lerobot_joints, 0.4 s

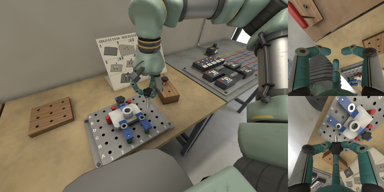R joints 127 39 -103 117 -94 107 -153, 388 -162 198, 0 -1 -100, 97 24 0, 31, tips 0 -23 146, 20 12 146, -20 12 146. L joints 134 76 -102 113 -130 150 -11, 342 427 214, 0 0 -100, 98 19 0, 30, tips 0 23 133, 20 -12 132, -20 -12 132. Torso joints 248. Base. Head -22 43. Camera 101 -30 469, 68 -27 -68, -37 -93 0
{"right_j1.pos": 127.4, "right_j2.pos": 38.6, "right_j3.pos": -102.6, "right_j4.pos": 117.3, "right_j5.pos": -93.6, "right_j6.pos": 106.9, "right_j7.pos": -153.4, "right_grip.pos": 22, "right_thumb_x.pos": 0.0, "right_thumb_y.pos": -23.2, "right_thumb_z.pos": 146.2, "right_index_x.pos": 20.3, "right_index_y.pos": 11.7, "right_index_z.pos": 145.8, "right_middle_x.pos": -20.4, "right_middle_y.pos": 11.8, "right_middle_z.pos": 146.1, "left_j1.pos": 133.7, "left_j2.pos": 76.2, "left_j3.pos": -101.9, "left_j4.pos": 112.6, "left_j5.pos": -130.2, "left_j6.pos": 150.4, "left_j7.pos": -11.4, "left_grip.pos": 21, "left_thumb_x.pos": 0.0, "left_thumb_y.pos": 23.4, "left_thumb_z.pos": 132.8, "left_index_x.pos": 19.7, "left_index_y.pos": -11.6, "left_index_z.pos": 132.2, "left_middle_x.pos": -19.8, "left_middle_y.pos": -11.6, "left_middle_z.pos": 132.3, "t1.pos": 248.4, "forward.pos": 0.0, "left.pos": 0.0, "turn_left.pos": 0.0, "pan.pos": -21.9, "tilt.pos": 43.0}

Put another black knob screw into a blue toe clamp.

{"right_j1.pos": 125.2, "right_j2.pos": 35.0, "right_j3.pos": -100.8, "right_j4.pos": 121.8, "right_j5.pos": -92.3, "right_j6.pos": 101.8, "right_j7.pos": -157.3, "right_grip.pos": 11, "right_thumb_x.pos": 0.0, "right_thumb_y.pos": -10.5, "right_thumb_z.pos": 140.8, "right_index_x.pos": 5.0, "right_index_y.pos": 3.1, "right_index_z.pos": 138.3, "right_middle_x.pos": -4.4, "right_middle_y.pos": 2.4, "right_middle_z.pos": 138.1, "left_j1.pos": 133.6, "left_j2.pos": 76.2, "left_j3.pos": -101.8, "left_j4.pos": 112.6, "left_j5.pos": -130.2, "left_j6.pos": 150.3, "left_j7.pos": -11.2, "left_grip.pos": 21, "left_thumb_x.pos": 0.0, "left_thumb_y.pos": 23.3, "left_thumb_z.pos": 132.8, "left_index_x.pos": 19.3, "left_index_y.pos": -11.4, "left_index_z.pos": 131.8, "left_middle_x.pos": -20.0, "left_middle_y.pos": -11.8, "left_middle_z.pos": 132.4, "t1.pos": 248.7, "forward.pos": 0.1, "left.pos": 0.0, "turn_left.pos": 0.0, "pan.pos": -21.8, "tilt.pos": 43.0}
